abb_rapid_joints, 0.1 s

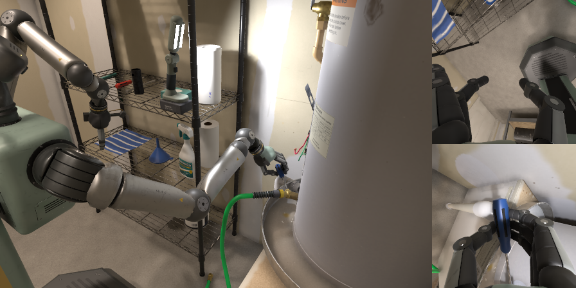R joints 46 28 -19 67 -5 -79 61, 780 -491 685, 47 -50 -73, 42 -60 68, 18, tips 0 -20 144, 23 15 145, 0 16 146, -23 15 146. L joints 147 12 -114 128 -68 41 -108, 368 108 840, 5 30 -95, -53 -80 -28, 55, tips 0 37 145, 23 -101 131, 0 -35 146, -23 -101 131. Torso joints 459. Camera -193 -815 1355, 73 49 -48, 55 -83 0
T_ROB_R: MoveAbsJ [46.4,28.0,-19.1,66.8,-5.0,-78.7,61.1], vmax, fine, tool0;
T_ROB_R: g_MoveTo 18.3;
T_ROB_R: Set_thumb [0.0,-19.7,144.2];
T_ROB_R: Set_index [23.0,14.6,145.3];
T_ROB_R: Set_middle [0.0,16.4,146.3];
T_ROB_R: Set_ring [-23.0,14.8,146.0];
T_ROB_L: MoveAbsJ [146.9,12.3,-114.0,128.0,-68.2,40.8,-107.9], vmax, fine, tool0;
T_ROB_L: g_MoveTo 54.7;
T_ROB_L: Set_thumb [0.0,37.1,144.7];
T_ROB_L: Set_index [23.0,-100.8,130.9];
T_ROB_L: Set_middle [0.0,-35.3,146.3];
T_ROB_L: Set_ring [-23.0,-100.8,130.9];
Set_torso [459.2];

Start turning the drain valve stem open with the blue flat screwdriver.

T_ROB_R: MoveAbsJ [44.5,33.6,-31.1,72.0,1.3,-75.4,64.7], vmax, fine, tool0;
T_ROB_R: g_MoveTo 3.3;
T_ROB_R: Set_thumb [0.0,8.8,129.6];
T_ROB_R: Set_index [23.0,0.6,139.7];
T_ROB_R: Set_middle [0.0,0.7,139.7];
T_ROB_R: Set_ring [-23.0,2.2,140.2];
T_ROB_L: g_MoveTo 55.1;
T_ROB_L: Set_thumb [0.0,36.8,144.6];
T_ROB_L: Set_index [23.0,-103.3,128.4];
T_ROB_L: Set_middle [0.0,-35.0,146.3];
T_ROB_L: Set_ring [-23.0,-103.3,128.4];
